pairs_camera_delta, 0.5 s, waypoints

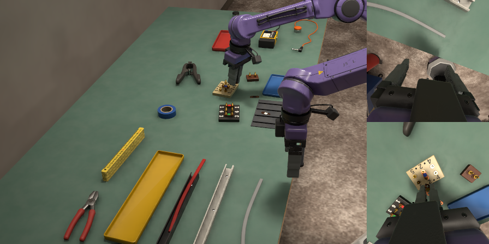R 178 -147 1722, -7 78 63, 69 -41 59, 12. L 274 95 1237, 5 84 55, 13 -55 83, 94. Camera 880, -5 -84 -55

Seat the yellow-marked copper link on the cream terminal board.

R: position x=-17 y=-20 z=+44 rotation rx=+0.9 ry=-18.2 rz=-8.2 grip=-2
